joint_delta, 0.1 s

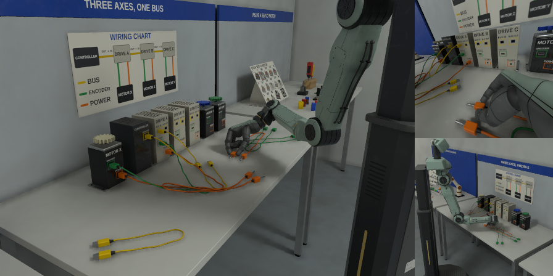R joints 11 11 85 54 -94 -29, 521 121 17, -42 54 -73, 79 61 0, 7, tips 21 37 149, 21 75 150, 8 53 90, -13 48 80. Torso joints 674. Base. Camera -560 838 521, 83 -45 -32, -48 -88 0

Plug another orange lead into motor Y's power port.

R500500499500501499494t498505499i500496500m500500500r500500500 B500500500
